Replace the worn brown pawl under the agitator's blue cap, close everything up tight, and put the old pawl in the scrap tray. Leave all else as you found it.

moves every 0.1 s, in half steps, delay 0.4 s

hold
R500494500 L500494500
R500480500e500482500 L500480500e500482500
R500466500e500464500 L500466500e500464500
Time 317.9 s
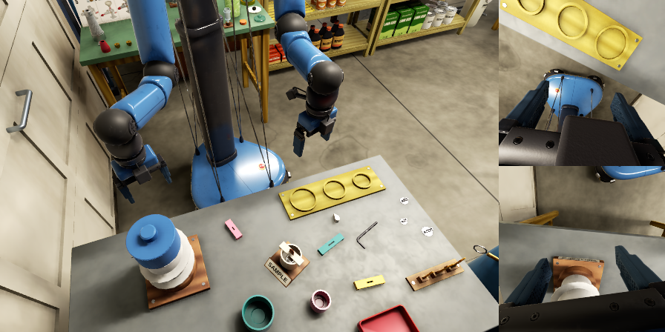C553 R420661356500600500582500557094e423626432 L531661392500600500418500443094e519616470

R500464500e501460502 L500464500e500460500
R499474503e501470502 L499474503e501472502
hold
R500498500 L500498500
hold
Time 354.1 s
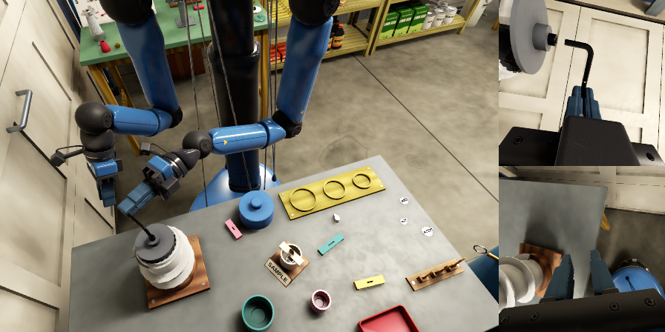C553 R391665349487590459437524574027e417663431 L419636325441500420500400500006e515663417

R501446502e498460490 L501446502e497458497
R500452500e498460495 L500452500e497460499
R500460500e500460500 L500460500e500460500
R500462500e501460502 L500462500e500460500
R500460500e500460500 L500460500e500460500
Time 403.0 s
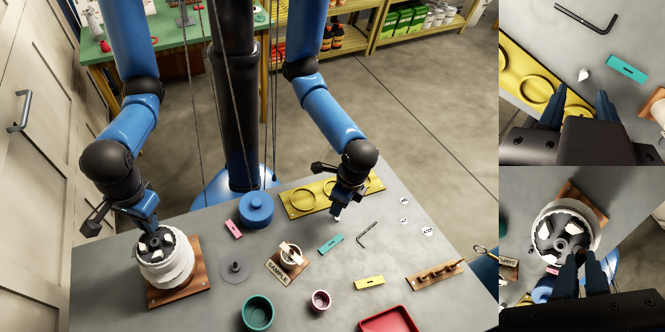C553 R429650324499600498406500535015e421616400 L549687354500600500440500420044e523621429

R429436557473524504500
R431436556475526503500 L500500500
R430440554477524502500
R431446551478520501500
R441458540484516499500
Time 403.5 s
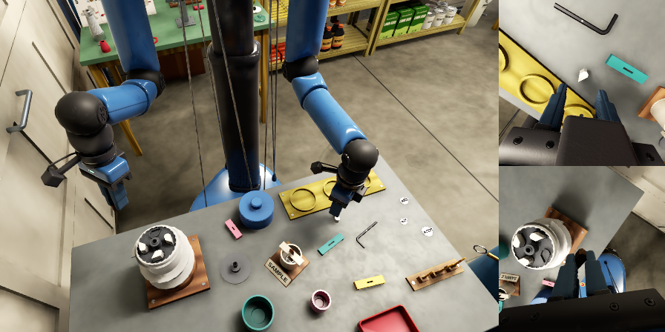C553 R411639335494597477414506550015e417620416 L549687354500600500440500420044e523621429

R454470530488510499500
R476484515
R493494503498502501500
hold
hold
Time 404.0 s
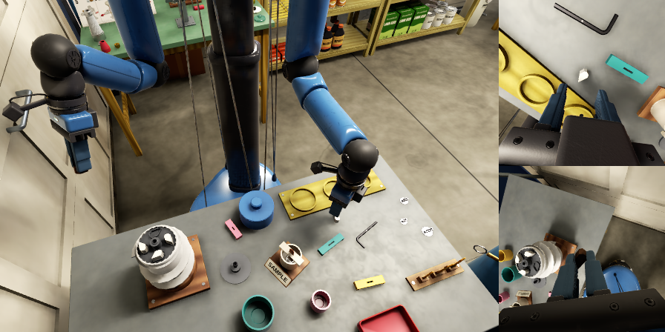C553 R393624348488591460425518563015e417621431 L549687354500600500440500420044e523621429

L501522497500494500491
L500544496500488500489
L500550496500490500500
L499546498
L500540500
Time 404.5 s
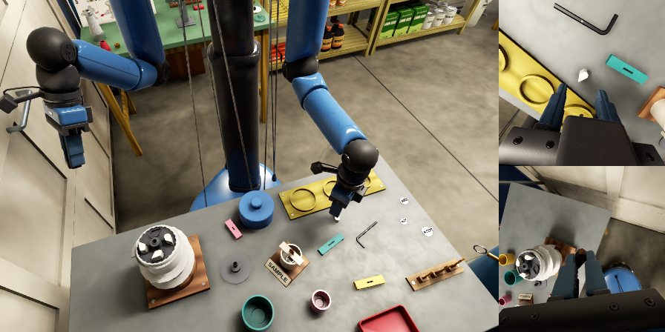C553 R391623349487590459426519564015e418621432 L549687354500600500440500420044e523621429

L500530500
R501500502 L500516500
hold
hold
L500500500500500500467
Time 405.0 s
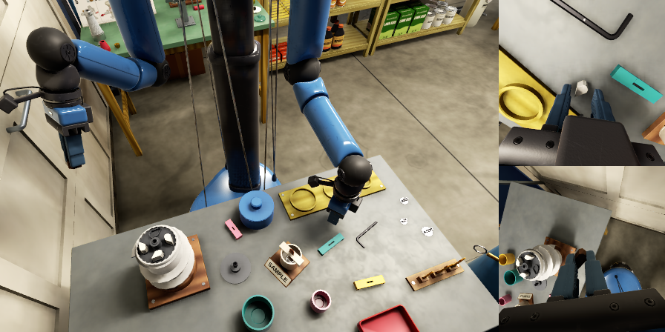C553 R391623349487590459426519564015e418621432 L549700353500600500445500417033e524621427

L500500500
hold
hold
hold
hold
hold
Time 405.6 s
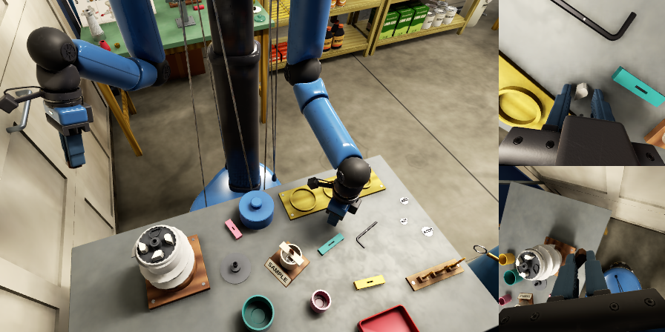C553 R391623350487590459426519564015e418621432 L549701353500600500445500417026e524621426

hold
L500476500
L497452499500502500500
L483432497500510500500
L463420491500518500500
L439418486501526502500
L421422481501530502500
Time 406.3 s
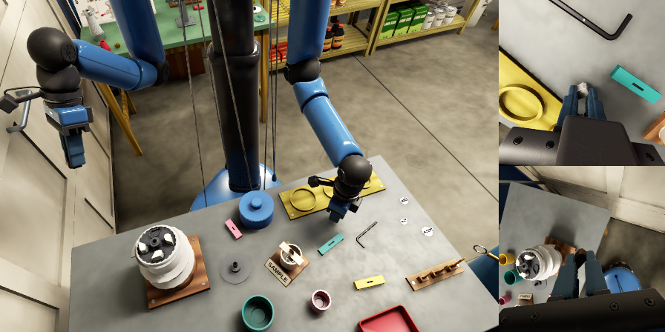C553 R391623349487590459426519564015e418621432 L549698353500600500445500417015e524621427

L408430476500532500500
L400436473501534502500
L395442473501534502500
L393448472501536502500
L391456473501538502500
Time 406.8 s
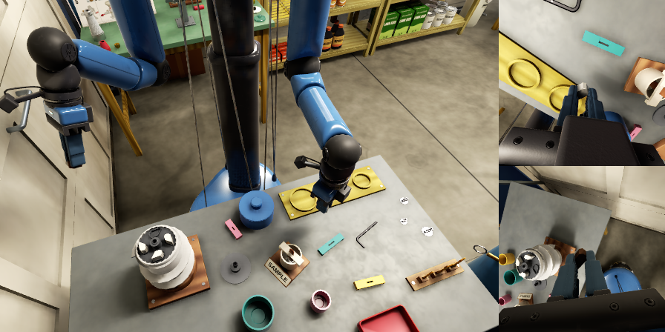C553 R391623350487590459426519564015e418621432 L534676350501600500428500430015e524621429

L388460472501538502500
L386464471501536502500
L385468469501538502500
L385472469500538500500
L382476468500536500500
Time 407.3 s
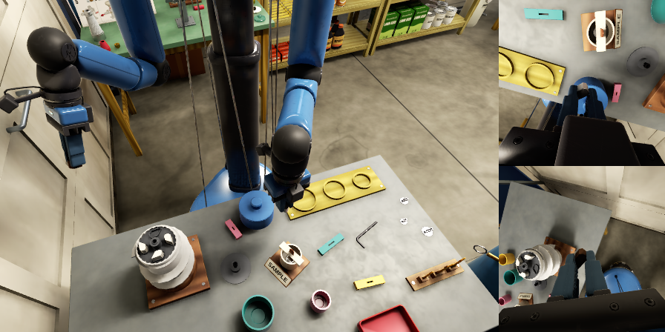C553 R391623350487590459426518564015e418621432 L505662342500600500409500459015e524621420

L383476470501536502500
L384476472499536503500
L386472471499536503500
L388468472500534500500
L389466474500530500500
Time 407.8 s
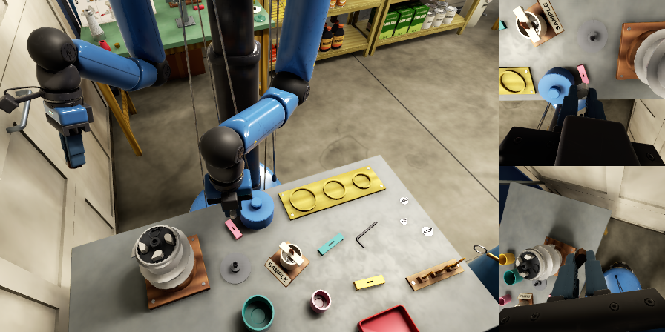C553 R391623350487590459426518564015e418621432 L473654334501600500400501492015e513618402

L394466476499526503500
L414472480499522503500
L438482484500516500500
L467490491500508500500
hold
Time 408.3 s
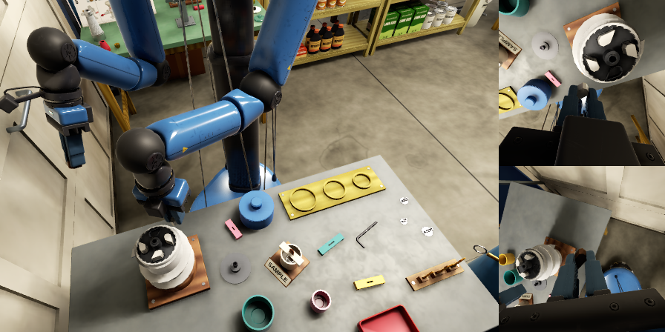C553 R391623350487590459426518564015e418621432 L442646327501600500403501524015e494607387

hold
hold
hold
hold
L500502500
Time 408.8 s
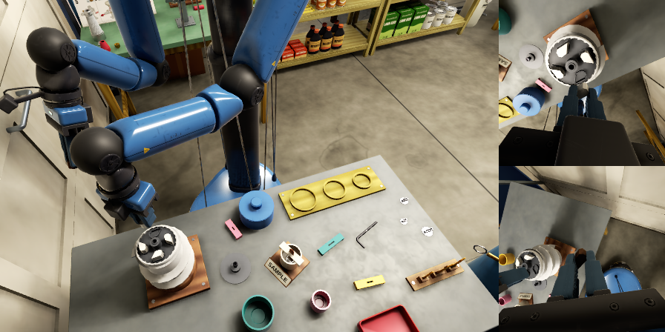C553 R391623350487590459426519564015e418621432 L430642324500600500406500534015e484599381

hold
hold
hold
L500520500488500512500
L500540500474500525500
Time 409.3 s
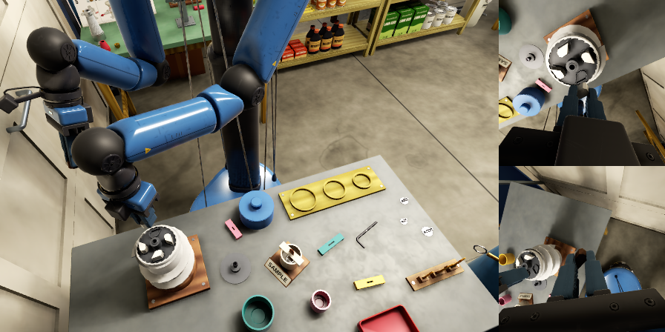C553 R391623350487590459426519564015e418621432 L430643324500600500406500534015e484599381

L501542502470498527500
L501534502474498525500
L500524500485500516500
L500514500
L499510498
L500508500
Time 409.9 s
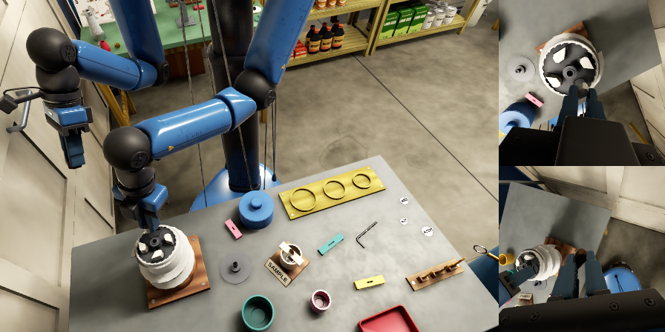C553 R391623349487590459426519564015e418621432 L430649324486598485406492533015e492608389

L502504504
L505500506
L508498507
L507500506
L502500504
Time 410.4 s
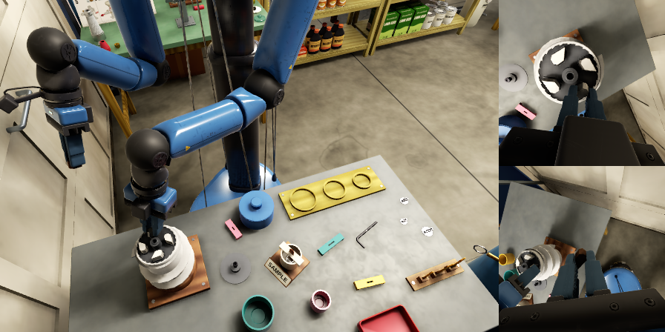C553 R391623349487590459426519564015e418621432 L430654323480596479407488534015e496611393

hold
hold
L501500502500500500500
L501500502
L500500500507500492500
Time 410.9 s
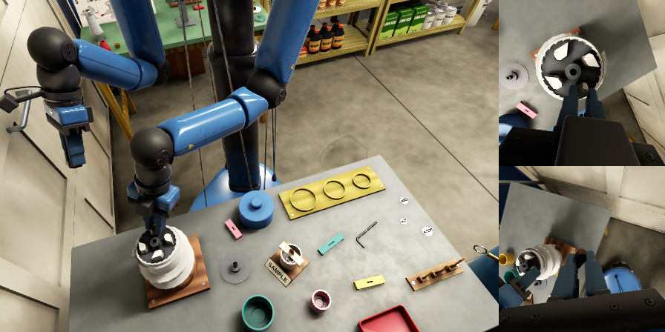C553 R391623350487590459426519564015e418621432 L432654325480596479407488534015e497612395

L500502500514500487500
L499504498518500485500
L499504498517500484500
L499504498515500484500
L499502498514500487500
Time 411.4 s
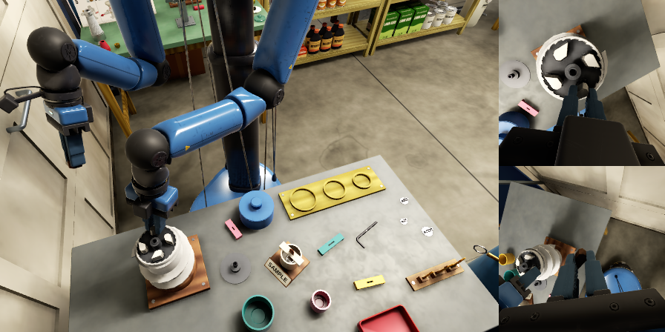C553 R391623350487590459426519564015e418621432 L432654325484597482406490534015e496611393

L499502498513500490500
L498502496510500493500
hold
hold
hold
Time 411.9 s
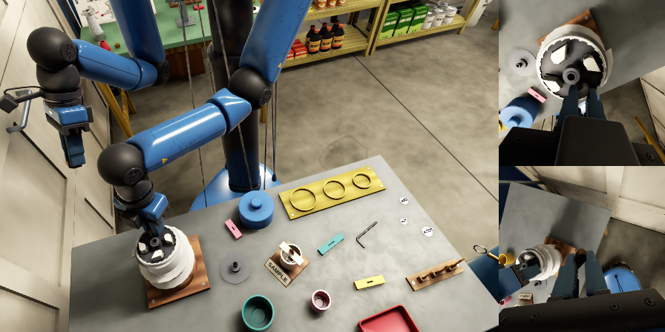C553 R391623350487590459426519564015e418621432 L431655324497600497406499533015e488604385

L500502500499500498512
hold
L500502500500500500500
hold
hold
hold
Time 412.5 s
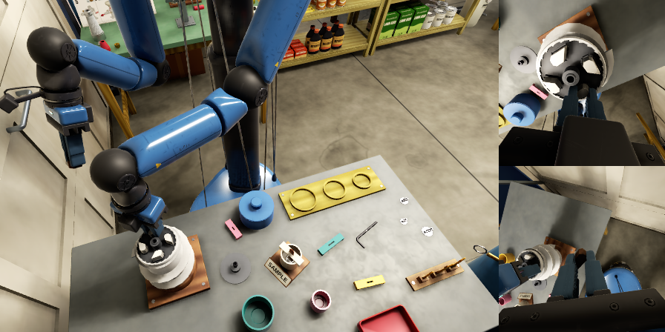C553 R391623350487590459426519564015e418621432 L431655324500600500406500533015e485601382

hold
hold
hold
L500478500500498500500
L504458500500494500503
L524460504500474500500
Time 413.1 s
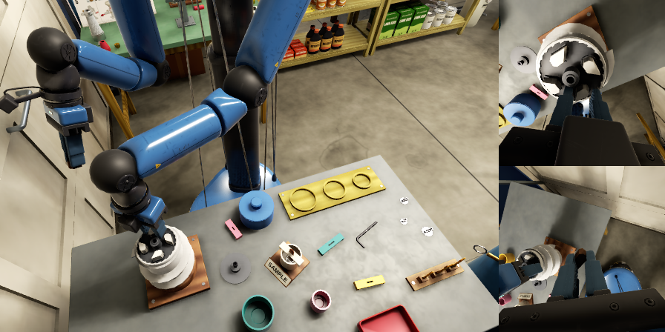C553 R391623350487590459426519564015e418621432 L431656324500600500406500533027e486601382

L547474507500452500507
L568488509500430500500
L581498509500414500504
L582514506500410500500
L575530501500408500504
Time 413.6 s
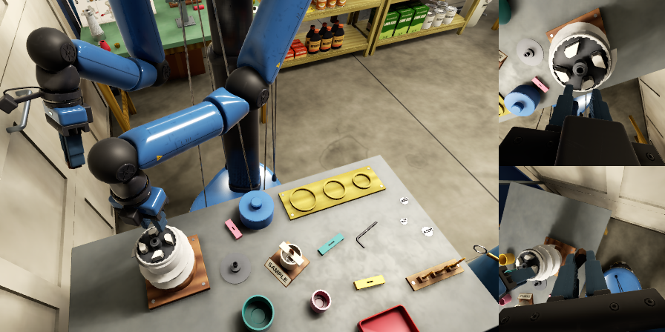C553 R391623349487590459426519564015e418621432 L435648324500600500402500519034e487602382

L562544496502406499500
L551556492502406499504
L541564488500408500500
L537566485500406500505
L536566483500406500500
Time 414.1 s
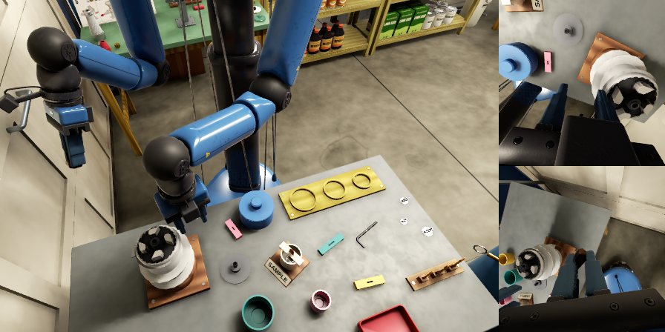C553 R391623350487590459426519564015e418621432 L456652325500600500420500440042e499610389

L537566479497408499500
L542566476499408498500
L544566476500410500500
L530564484498422501500
L516560491498438501500
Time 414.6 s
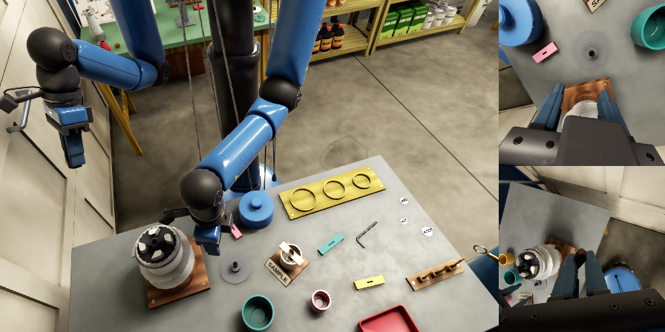C553 R391623350487590459426519564015e418621432 L467670321500600500497500400051e506613391

L507548497500464500500
L502534499500486500500
L498518501
hold
hold
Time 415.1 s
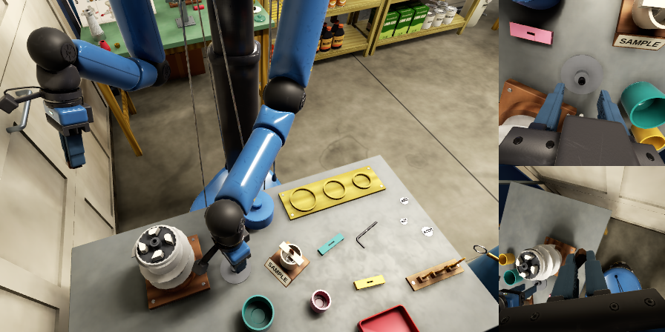C553 R391623349487590459426519564015e418621432 L475688317500600501564501423051e508612388

L501498502
hold
L500502500
L501518502
L499532503
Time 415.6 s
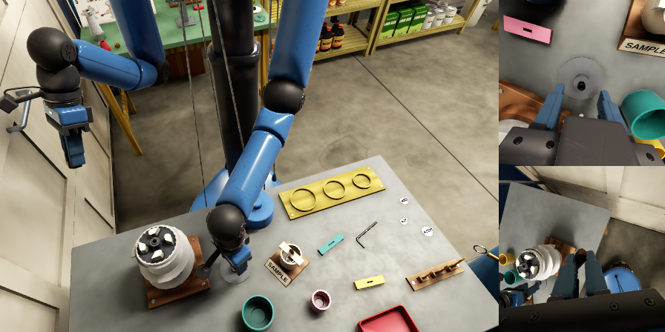C553 R391623350487590459426519564015e418621432 L475691317500600500566500425051e507611387

L499536503
L500532500
L500528500
L500524500497498499500
L501514502
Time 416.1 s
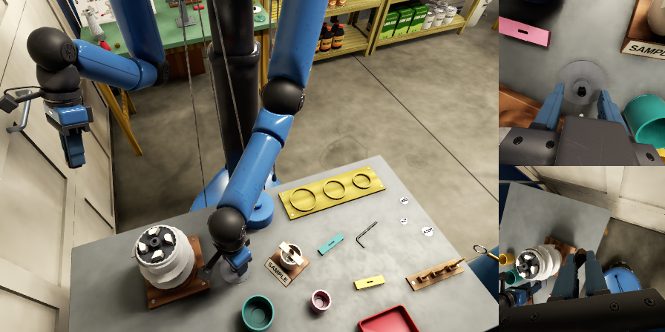C553 R391623350487590459426519564015e418621432 L475696317500600500566501425051e507611386

L500504500500500500500
hold
L500498500500500500460
L501500502500500500460
L500500500500500500460
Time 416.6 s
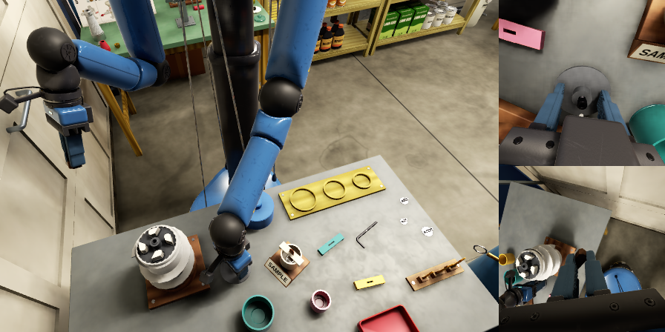C553 R391623350487590459426519564015e418621432 L475702317500600500567500425051e505609383

hold
hold
L501500502500500500463
hold
hold
hold
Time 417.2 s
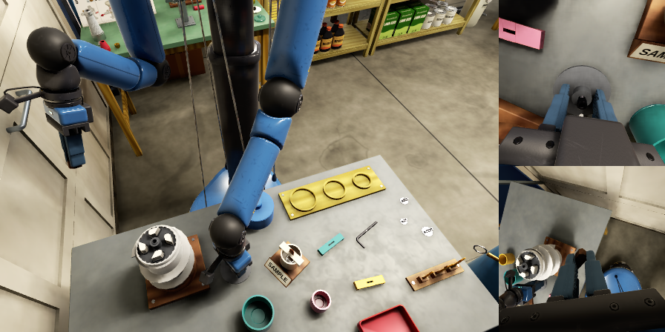C553 R391623350487590459426519564015e418621432 L475702317500600500567500425030e505609383

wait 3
L500476500
L497452499500502500500
L489432501
L480414500500502500500
L476400496500504500500
L478392490500506500500
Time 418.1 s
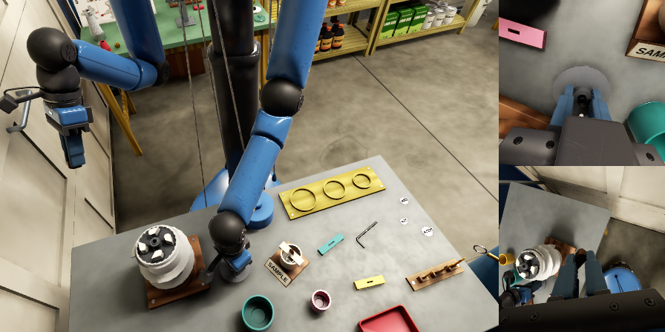C553 R391623349487590459426519564015e418621432 L475699317500600500566500425026e506610384

L482390489502506499500
L481390487502504499500
L468394488502504499500
L452400491500506500500
L429418495500506500500
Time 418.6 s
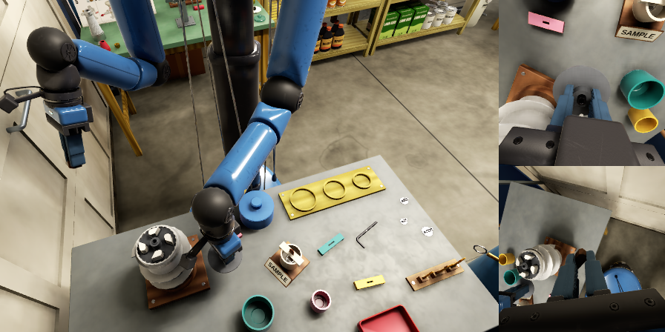C553 R391623350487590459426519564015e418621432 L470673316500600499563499423026e506612388

L410440501500504500500
L400464506500504500500
L398484507500504500500
L416502508
L439512506501502502500
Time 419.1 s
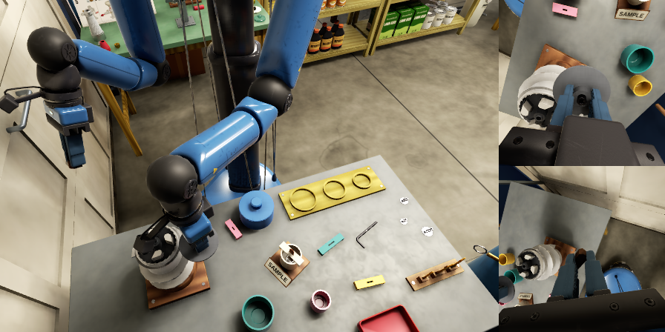C553 R391623350487590459426518564015e418621432 L459649314500600499560500420026e499606381

L469518503
L490518502
L500518500
L500516500
L500516500
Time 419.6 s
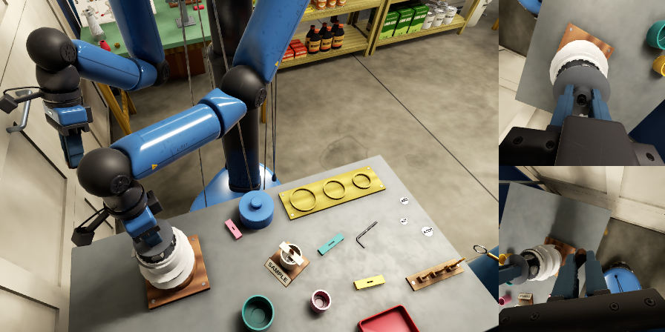C553 R391623350487590459426519564015e418621432 L434646316501600500557500418026e485597376

L500516500
hold
hold
hold
L501500502500500500510
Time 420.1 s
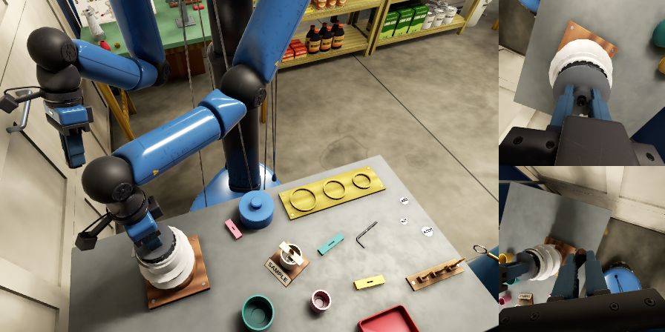C553 R391623350487590459426519564015e418621432 L433651316500600500557500418026e485597377

L500500500500500500508
L500500500
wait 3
L500494500
L500486500
L500478500
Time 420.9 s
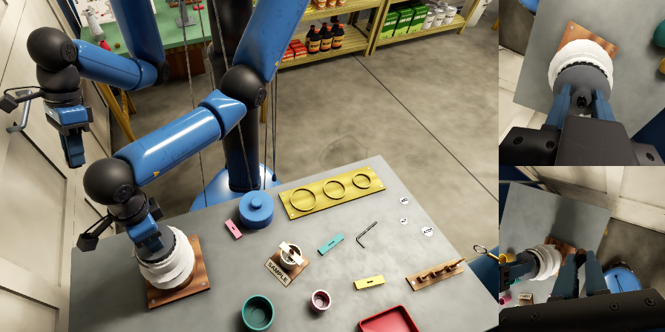C553 R391623350487590459426519564015e418621432 L433652316500600500557500418034e485597377

L500478500
L501484502
L501492502
L500498500
hold
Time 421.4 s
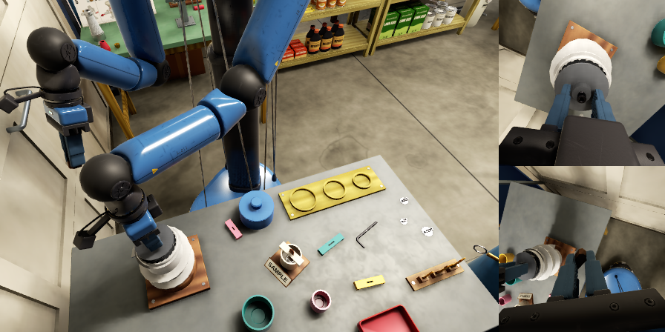C553 R391623350487590459426519564015e418621432 L433648316500600500557500418034e485597376

L500500500500500500466
hold
hold
hold
hold
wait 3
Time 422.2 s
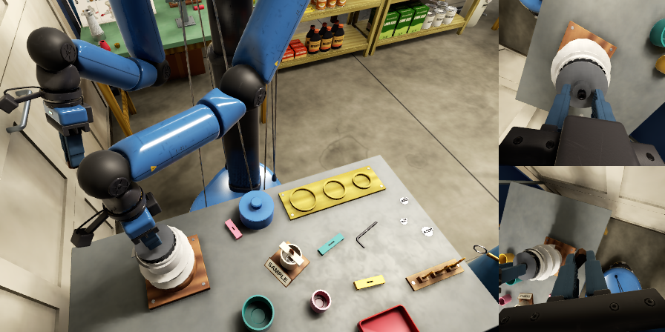C553 R391623350487590459426519564015e418621432 L433647316500600500557500418034e484597376

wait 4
L499498503
hold
hold
L499498503500550500500
L499498503500600500500
L499498503500616500500
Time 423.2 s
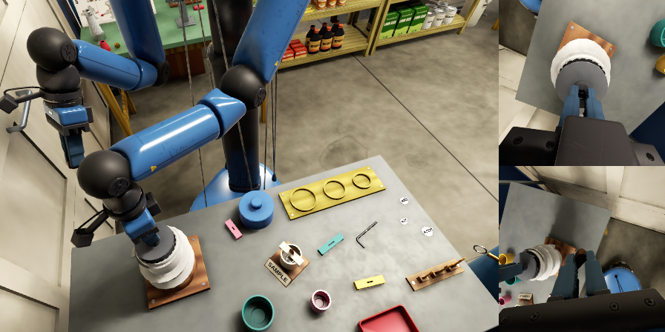C553 R391623349487590459426519564015e418621432 L433647316500600500558500418012e485597376

L499498503500616500500
L500498500500616500500
L500498500500616500500
L500498500500616500500
L498498501500616500500
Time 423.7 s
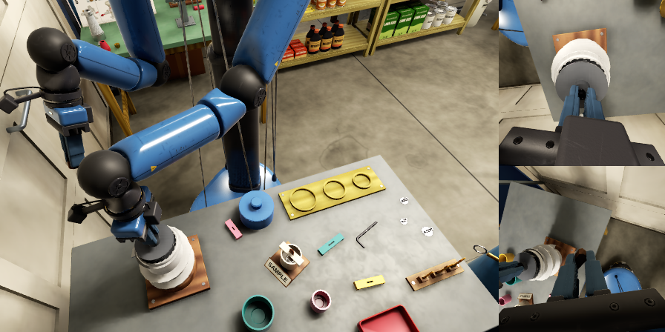C553 R391623349487590459426519564015e418621432 L433647316500600500490500400012e485597377

L498498501500616500500
L498498501500616500500
L498498501500616500500
L498498501500618500500
L498498501500618500500
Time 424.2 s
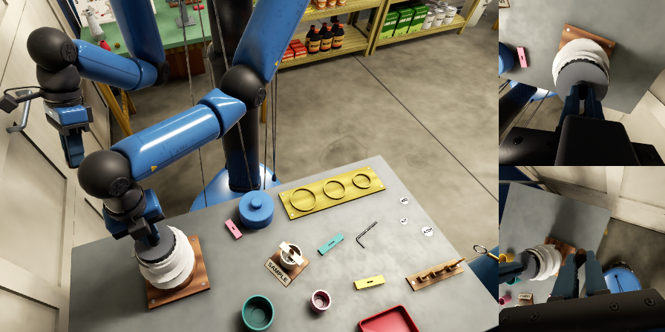C553 R391623350487590459426519564015e418621432 L433647316500600500406500465012e485597376

L498498501500616500500
L498498501500616500500
L498498501500616500500
L498498501500616500500
L498498501498616501500
